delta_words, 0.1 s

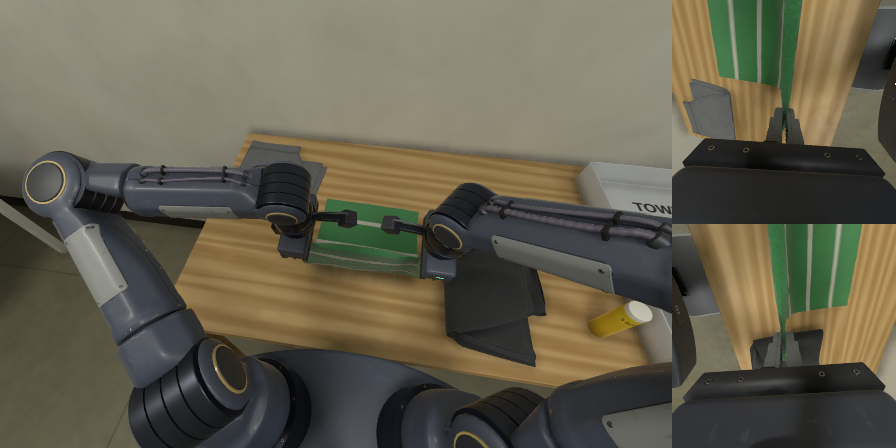R 176 531 285, 4 97 24, 16 -25 96, 5. L -61 532 326, 4 97 25, -16 25 -95, 4. Base. Head 8 55. Camera 779, 0 82 57, 100 0 0

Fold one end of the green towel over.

R down 17 near 6 tipnear 2 cw 1 close 1 L left 1 down 17 near 6 tipnear 2 close 1 B500500500 E499500
